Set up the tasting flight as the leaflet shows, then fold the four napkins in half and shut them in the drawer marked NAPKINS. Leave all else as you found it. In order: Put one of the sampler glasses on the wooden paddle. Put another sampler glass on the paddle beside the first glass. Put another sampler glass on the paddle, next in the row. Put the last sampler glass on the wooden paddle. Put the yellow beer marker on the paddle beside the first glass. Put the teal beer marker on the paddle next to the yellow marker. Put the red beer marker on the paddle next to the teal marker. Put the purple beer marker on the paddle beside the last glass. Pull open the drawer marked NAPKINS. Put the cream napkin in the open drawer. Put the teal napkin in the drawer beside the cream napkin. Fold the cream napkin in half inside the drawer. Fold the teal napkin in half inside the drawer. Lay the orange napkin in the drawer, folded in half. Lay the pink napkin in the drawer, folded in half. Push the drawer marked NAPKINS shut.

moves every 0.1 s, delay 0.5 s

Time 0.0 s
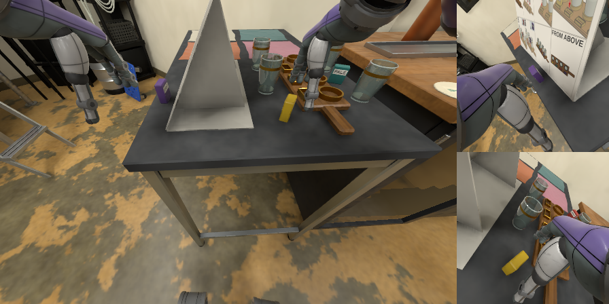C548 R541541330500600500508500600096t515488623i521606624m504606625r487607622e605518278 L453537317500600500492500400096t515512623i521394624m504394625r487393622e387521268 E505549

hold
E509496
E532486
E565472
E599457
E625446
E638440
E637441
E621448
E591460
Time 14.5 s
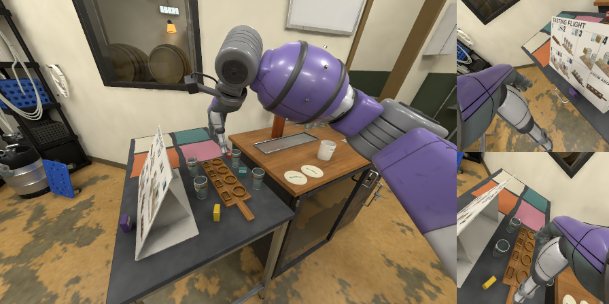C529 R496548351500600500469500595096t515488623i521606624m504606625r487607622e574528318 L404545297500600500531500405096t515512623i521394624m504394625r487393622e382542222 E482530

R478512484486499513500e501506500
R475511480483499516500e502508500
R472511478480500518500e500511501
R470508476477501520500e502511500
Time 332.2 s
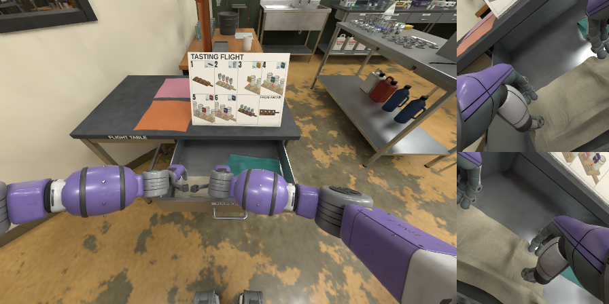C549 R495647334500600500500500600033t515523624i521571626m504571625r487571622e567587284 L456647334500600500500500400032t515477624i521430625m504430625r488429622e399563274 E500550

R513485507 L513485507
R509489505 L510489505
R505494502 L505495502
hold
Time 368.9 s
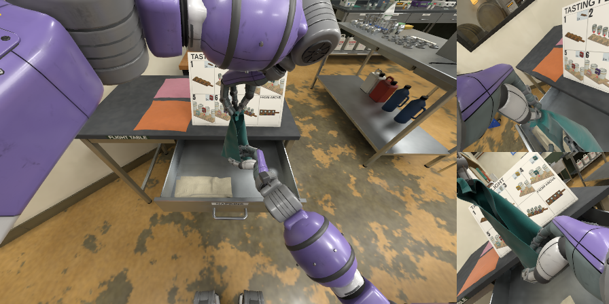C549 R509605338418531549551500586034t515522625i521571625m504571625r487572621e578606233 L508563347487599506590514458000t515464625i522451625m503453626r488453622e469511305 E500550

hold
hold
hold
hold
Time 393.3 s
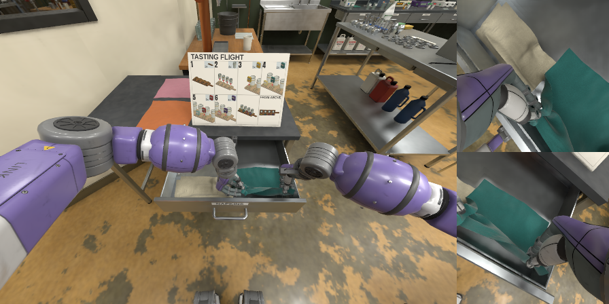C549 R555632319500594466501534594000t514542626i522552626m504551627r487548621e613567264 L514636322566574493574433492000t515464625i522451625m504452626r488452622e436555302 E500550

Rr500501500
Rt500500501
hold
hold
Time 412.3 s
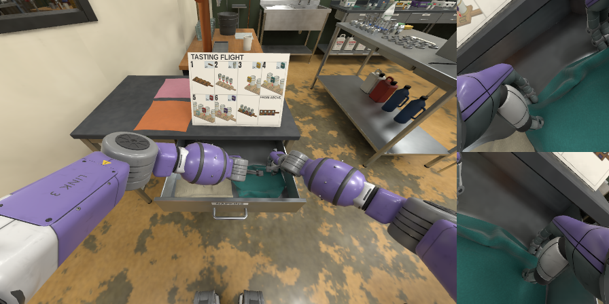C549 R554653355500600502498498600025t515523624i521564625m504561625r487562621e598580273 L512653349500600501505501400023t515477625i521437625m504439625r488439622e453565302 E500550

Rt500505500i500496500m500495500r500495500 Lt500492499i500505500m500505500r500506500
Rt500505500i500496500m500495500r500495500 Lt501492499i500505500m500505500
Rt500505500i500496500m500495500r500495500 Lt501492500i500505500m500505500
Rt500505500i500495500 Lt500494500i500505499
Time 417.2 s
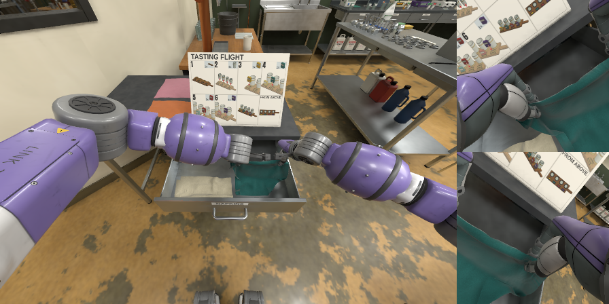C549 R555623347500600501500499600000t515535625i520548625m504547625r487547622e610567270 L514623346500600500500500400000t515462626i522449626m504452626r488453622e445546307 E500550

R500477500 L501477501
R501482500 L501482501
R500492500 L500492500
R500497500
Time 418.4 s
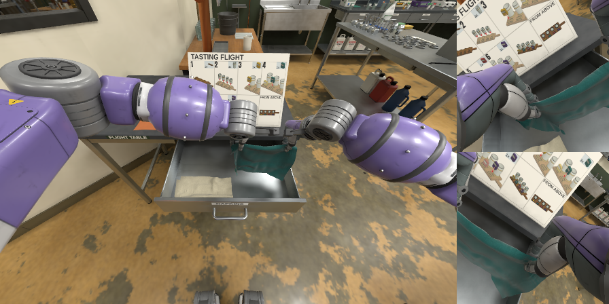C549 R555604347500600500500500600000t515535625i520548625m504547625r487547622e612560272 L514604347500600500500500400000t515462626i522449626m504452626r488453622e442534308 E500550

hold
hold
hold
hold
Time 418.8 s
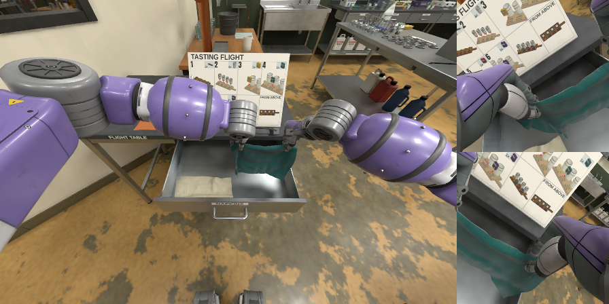C549 R555604347500600500500500600000t515535625i520548625m504547625r487547622e612560272 L514604347500600500500500400000t515462626i522449626m504452626r488453622e442534308 E500550

hold
hold
hold
hold
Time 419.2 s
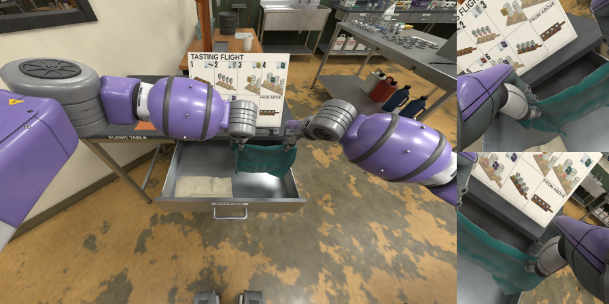C549 R555604347500600500500500600000t515535625i520548625m504547625r487547622e612560272 L514604347500600500500500400000t515462626i522449626m504452626r488453622e442534308 E500550

R498501507 L498501507
R496502514 L496502514
R494503522 L493503522
R492504527 L492504527
R491504529 L491504529
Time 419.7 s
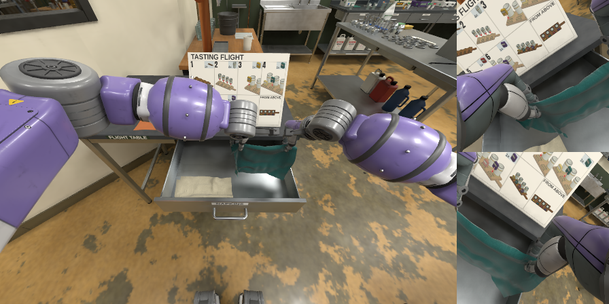C549 R555604347500600500500500600000t515535625i520548625m504547625r487547622e612560272 L514604347500600500500500400000t515462626i522449626m504452626r488453622e442534308 E500550

R491504530 L492504530e502501500
R492504527 L492504527e504501501
R493505524 L493505524e505503501
R495506520 L494507520
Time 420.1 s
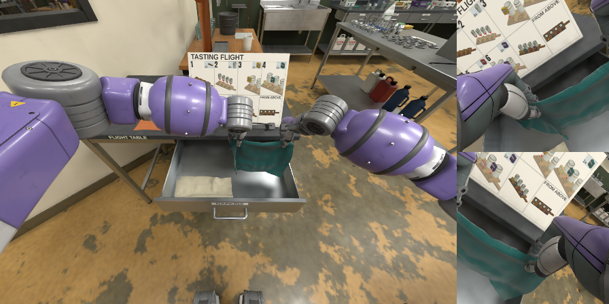C549 R553604353500600500500500600000t515535625i520548625m504547625r487547622e609561275 L512604353500600500500500400000t515462626i522449626m504452626r488453622e442535307 E500550

R496507517 L496507517
R497507513 L497507512
R498508509 L498508509
R499509504 L499509504
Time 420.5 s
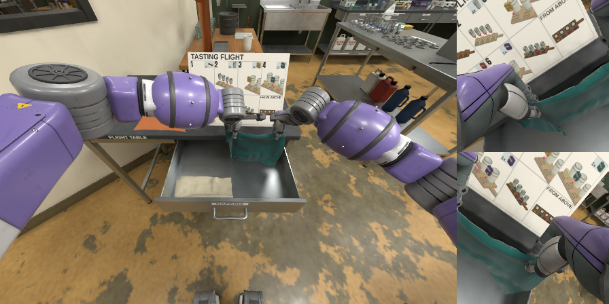C549 R550606365500600500500500600000t515535625i520548625m504547625r487547622e601563283 L509606365500600499500499400000t515462626i522449626m504452626r488453622e443536308 E500550

R500509500 L500509501
R502507497e503500498 L502507498
R504506495 L504506495
R507505493 L507505492
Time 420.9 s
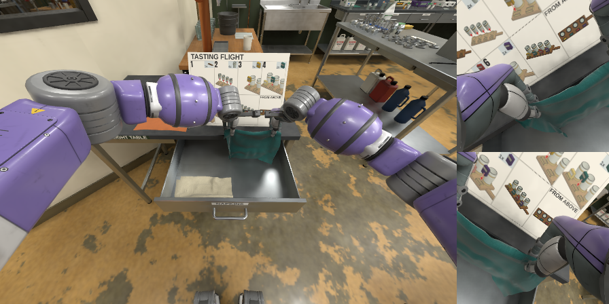C549 R548609372500600500500500600000t515535625i520548625m504547625r487547622e596564287 L507609372500600500500500400000t515462626i522449626m504452626r488453622e445539308 E500550

R509504490 L509504490
R510503488 L510503488
R510503488 L510503488
R508503486 L508503486e502498500
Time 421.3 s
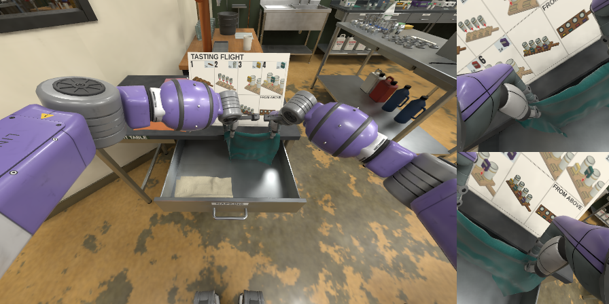C549 R549613371500600500500500600000t515535625i520548625m504547625r487547622e596565287 L508613371500600500500500400000t515462626i522449626m504452626r488453622e446541308 E500550

R505503484 L505503485
R502503483 L502502483
R502504483 L501504482
R502504482 L501503482
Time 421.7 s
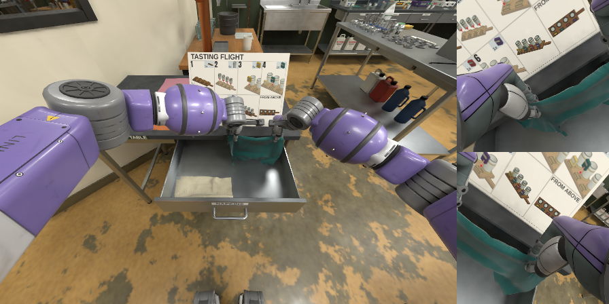C549 R553614367500600500500500600000t515535625i520548625m504547625r487547622e600565283 L511614367500600500500500400000t515462626i522449626m504452626r488453622e448542308 E500550

R501503482 L501503483
R501505483 L501505483
R500506484 L501507483
R500509485 L501509485e499502500
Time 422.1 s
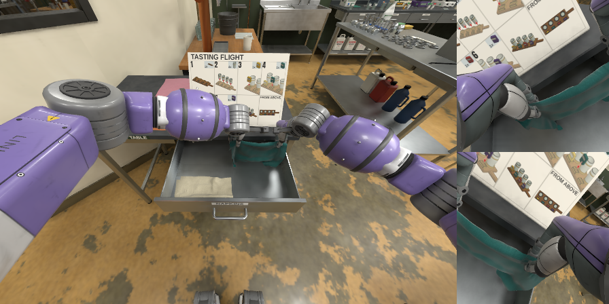C549 R554616360500600500500500600000t515535625i520548625m504547625r487547622e604566278 L513616360500600500500500400000t515462626i522449626m504452626r488453622e447542308 E500550

R500511486 L500511486
R500513486 L500512486
R500512487e504500493 L500512487
R500513486 L500513487
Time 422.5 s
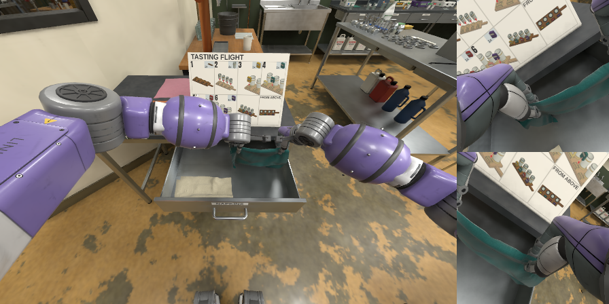C549 R555617354500600500500500600000t515535625i520548625m504547625r487547622e607566275 L513617354500600500500500400000t515462626i522449626m504452626r488453622e445543307 E500550

R500512487 L500512487
R500513486 L500513486
R500511487 L500511487
R500510489 L500510489
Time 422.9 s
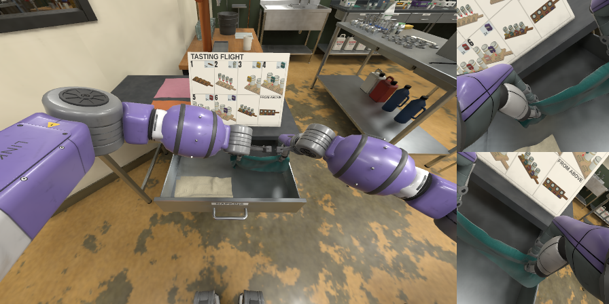C549 R555621348500600500500500600000t515535625i520548625m504547625r487547622e609568271 L513621348500600500500500400000t515462626i522449626m504452626r488453622e444545307 E500550

R500507493 L500508492
R500504496 L499504496
hold
L500500500
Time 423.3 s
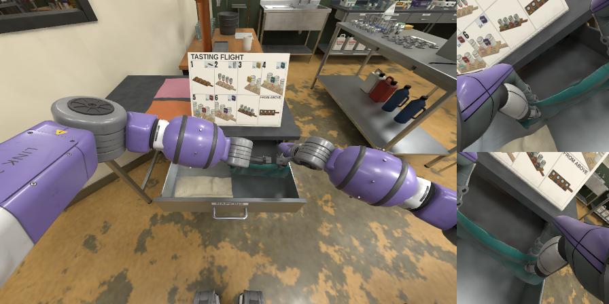C549 R555627342500600500500500600000t515535625i520548625m504547625r487547622e611568268 L513627342500600500500500400000t515462626i522449626m504452626r488453622e444548306 E500550

hold
hold
hold
hold
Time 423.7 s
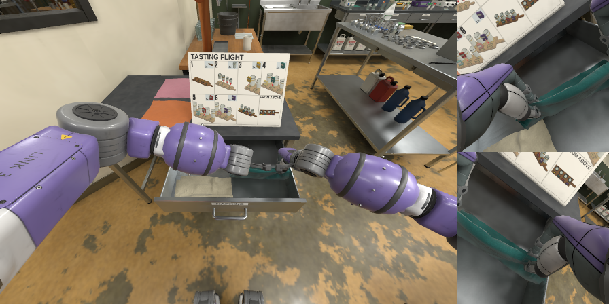C549 R555629339500600500500500600000t515535625i520548625m504547625r487547622e611569265 L513629339500600500500500400000t515462626i522449626m504452626r488453622e444551306 E500550

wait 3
R500503498501500500500 L500503498501500500500
R500506495 L500506496502500500500
R500511492503500500500 L500511492503500500500e502506499
R500513491504500500500 L500513491504501500500
R500515491504500500500 L500515490504501500500
R500515492504500500500 L500515492504500500500
R500516493504500500500 L500516493504499500500
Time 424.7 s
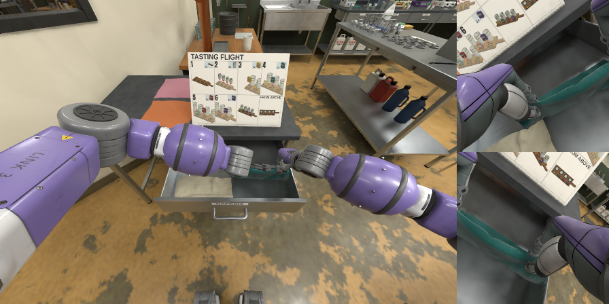C549 R555630339500600501500499600000t515535625i520548625m504547625r487547622e612570265 L513630339500600501500501400000t515462626i522449626m504452626r488453622e444551305 E500550

R500515496505500500500 L500516496505500500500
R500515498505500500500 L500515498505500500500e501519492
R500514499505500500500 L500514500505500500500m500505498e500519492
R500513501504500500500 L499512503504500500500e501514494
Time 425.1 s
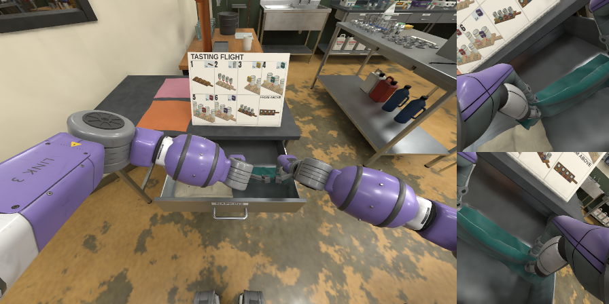C549 R555636335500600507500493600000t515535625i520548625m504547625r487547622e612572260 L513636335500600507499507400000t515462626i522449626m504452626r488453622e445556304 E500550

R500511503504500500500 L500511505503500500500
R500510505503500500500 L500509506503500500500
R500510505503500500500 L500509505503500500500
R500509505503500500500 L500509506503500500500
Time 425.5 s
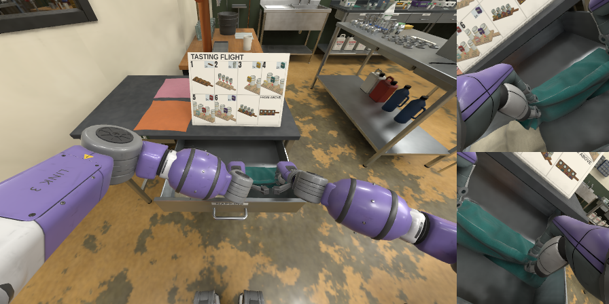C549 R555642334500599513500487599000t515535625i520548625m504546625r487547622e611576257 L513642335500599513500513401000t515462626i522449626m504452626r488453622e446563301 E500550

R500509504503500500500 L500509506503500500500
R500507504 L500508505
R500506504e497501503 L500506504501500500500e500507496
R500505503e498500504 L500505503e498508495
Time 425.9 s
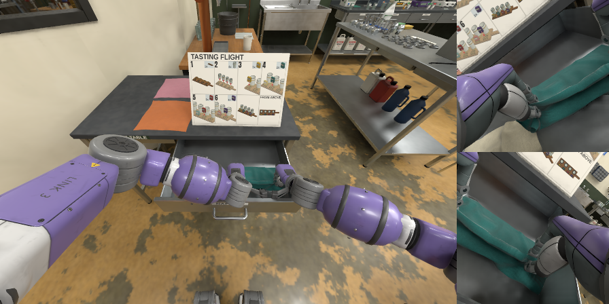C549 R555646336500598517500483598000t515535625i520548625m504546625r487547622e610578256 L513646336500598517500517402000t515462626i522449626m504452626r488453622e447566300 E500550

R500505503 L499505503e498508495
R500505502 L500505502
R500503502 L500503502
R500503501 L500503501
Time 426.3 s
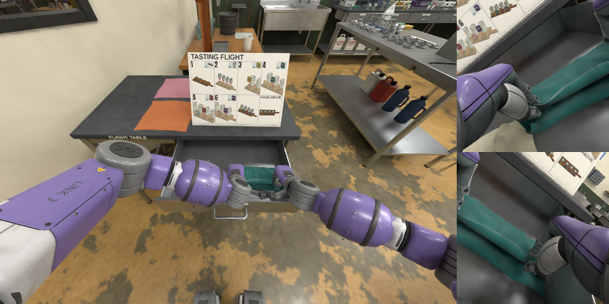C549 R554650338500598521500479598000t515535625i520548625m504546625r487547622e608581257 L514650339500598520499520402000t515462626i522449626m504452626r488453622e448569299 E500550

R500502500 L500502500
L500502500
hold
hold
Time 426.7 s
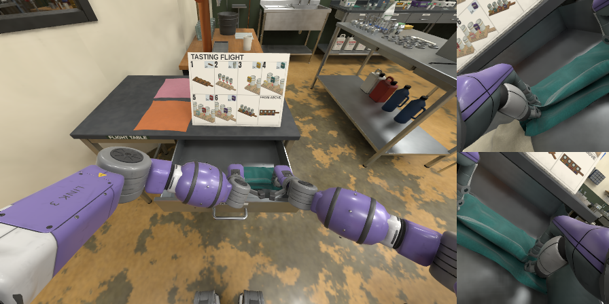C549 R555652339500598521500479598000t515535625i520548625m504546625r487547622e607581257 L513652340500598521499521402000t515462626i522449626m504452626r488453622e448572297 E500550

Li500498501m500498500r500498500
hold
Li499498500m500498500r500498500
Li500496501m501498500r500495502
Li499495501m501496501
Li499495501m501496501r500495502
Li499497500m500496501r500495502
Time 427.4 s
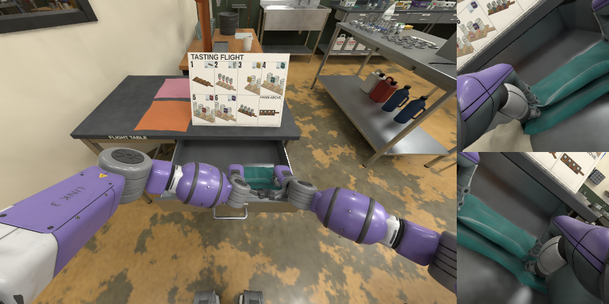C549 R555652339500598521500479598000t515535625i520548625m504547625r487547622e607581258 L513652340500598521500521402000t515460625i522447627m504450627r488452622e448572297 E500550

Li499498500m500496501r500495502
Li499498500m500496501r500495502
Lm500496501r501495501
Lm500496501r501495501
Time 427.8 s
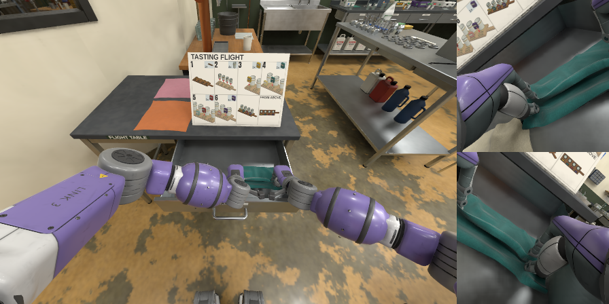C549 R555652339500598521500479598000t515535625i520548625m504547625r487547622e607581258 L513652340500598521500521402000t516453623i522440628m504445628r488447623e449572297 E500550

Lm500496501r501495501
L500500500m500496500r501495501
Lm500496500r501495501
Ri500502501m500502500r500502500 Lm500496500r500495501
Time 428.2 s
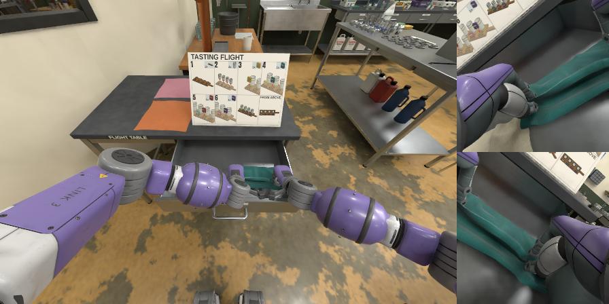C549 R555652339500598521500479598000t515535625i520548625m504547625r487547622e607581258 L513652340500598521500521402000t515451622i520438628m505440629r488442626e449572297 E500550

Lm500495501r500495501
Ri499502501m500502500r500502500 Lm500495501r500495501
Ri499502501m500502500r500505502 Lm500495501r500496500
Ri499502500m500505502 Lm500496500r500497500
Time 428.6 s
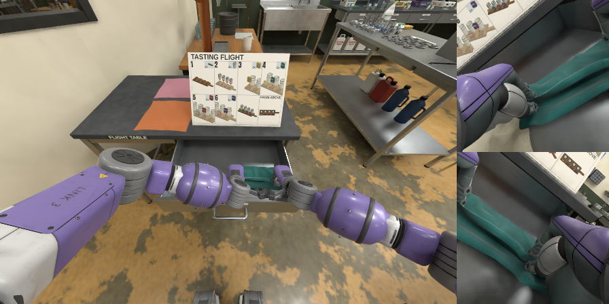C549 R555652339500598521500479598000t515535625i520548625m504547625r487547622e607581258 L513652340500598521500521402000t515451622i520438628m505434630r489435627e449572297 E500550

Ri500502500m500505502r500505502 Lm500496500r500497500
Ri500502501m500505502r500505502 Lm500496500r500496500
Rm501505502r500505502 Lm500496500
Ri500502501m501504502r500505502 Lm500496500r500497500
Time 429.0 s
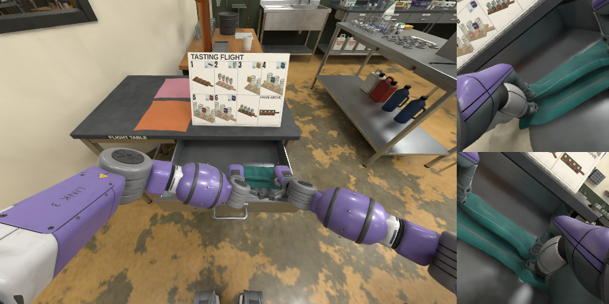C549 R555652339500598521500479598000t515539624i520552626m504550626r487549622e606581257 L513652340500598521500521402003t515451622i520438628m505429631r489429628e448572297 E500550

Ri500504501m501504502r500505501 Lm500496500r500496500
Ri500504501m500504501r501505501 Lm500495500
Ri500502500r501505501 Lm500495500r500497500
Ri500502500m500503500r501505501 Lm500495500r499497500
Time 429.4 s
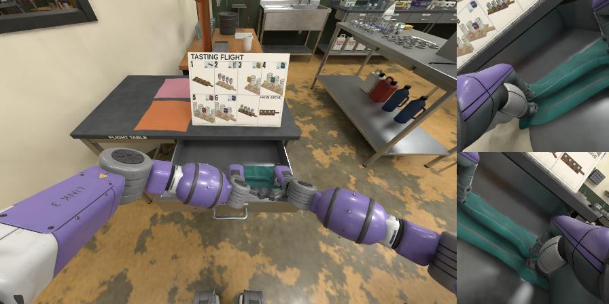C549 R555652339500598521500479598000t515543623i520557627m504556628r487555625e606582257 L513652340500598521500521402005t515451622i520438628m504423631r489424628e448572297 E500550

Ri500502500m500503500r501505501 Lm500496500
Rm500504500r501505501 Lm500496500r500497500
Rm500504501r501505501 Lm500496499
Rm500505501r500505501 Lm500496499r500498499
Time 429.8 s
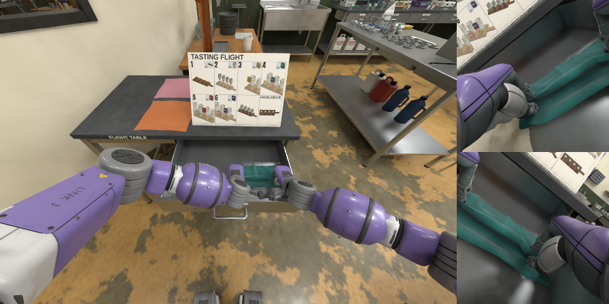C549 R555652339500598521500479598000t516546621i520561628m505560630r487561626e606582257 L513652340500598521500521402008t515451622i520438628m504419631r489421628e448572297 E500550

Rm500505501r500505501 Lm500496499r500498499
R500498500r500504500 L500498500m500495500r500497499
R500496500m500504500r500503500 L500496500m500495500r500496500
Rm500504500r500503500 L500496500m500495499r500495500
